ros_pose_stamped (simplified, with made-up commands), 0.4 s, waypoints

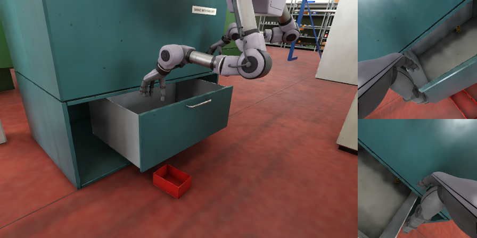R 337 -368 629, 0 0 -100, 100 0 0, 96, tips 15 -12 123, 26 105 124, 5 106 125, -16 106 122, -40 102 103. L 295 281 538, -3 1 -100, -99 11 3, 76, tips 15 -6 126, 25 -94 127, 5 -100 126, -15 -99 122, -38 -95 107. Base. Camera -327 1006 858, 51 -75 -41, -81 -58 5
right_pose: {position: {x: 0.3371, y: -0.3675, z: 0.6291}, orientation: {x: 0.707, y: 0.707, z: 0.000, w: 0.000}}
right_gripper: {position: 0.0960}
right_thumb: {thumb_x: 0.0150, thumb_y: -0.0120, thumb_z: 0.1231}
right_index: {index_x: 0.0259, index_y: 0.1054, index_z: 0.1244}
right_middle: {middle_x: 0.0050, middle_y: 0.1063, middle_z: 0.1253}
right_ring: {ring_x: -0.0161, ring_y: 0.1062, ring_z: 0.1217}
right_little: {little_x: -0.0397, little_y: 0.1020, little_z: 0.1032}
left_pose: {position: {x: 0.2952, y: 0.2809, z: 0.5384}, orientation: {x: 0.667, y: -0.745, z: -0.013, w: 0.010}}
left_gripper: {position: 0.0761}
left_thumb: {thumb_x: 0.0151, thumb_y: -0.0059, thumb_z: 0.1263}
left_index: {index_x: 0.0248, index_y: -0.0941, index_z: 0.1272}
left_middle: {middle_x: 0.0050, middle_y: -0.0999, middle_z: 0.1258}
left_ring: {ring_x: -0.0155, ring_y: -0.0990, ring_z: 0.1217}
left_little: {little_x: -0.0383, little_y: -0.0953, little_z: 0.1066}
base: {forward: 0.0000, left: 0.0000, turn_left: 0.000}

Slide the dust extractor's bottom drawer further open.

right_pose: {position: {x: 0.3373, y: -0.3674, z: 0.6291}, orientation: {x: 0.707, y: 0.707, z: 0.000, w: 0.000}}
left_pose: {position: {x: 0.2982, y: 0.2721, z: 0.4626}, orientation: {x: 0.657, y: -0.753, z: -0.013, w: 0.014}}
left_thumb: {thumb_x: 0.0150, thumb_y: -0.0020, thumb_z: 0.1248}
left_index: {index_x: 0.0249, index_y: -0.0914, index_z: 0.1256}
left_middle: {middle_x: 0.0050, middle_y: -0.0922, middle_z: 0.1253}
left_ring: {ring_x: -0.0152, ring_y: -0.0910, ring_z: 0.1217}
left_little: {little_x: -0.0377, little_y: -0.0908, little_z: 0.1087}
base: {forward: 0.0001, left: 0.0003, turn_left: 0.000}
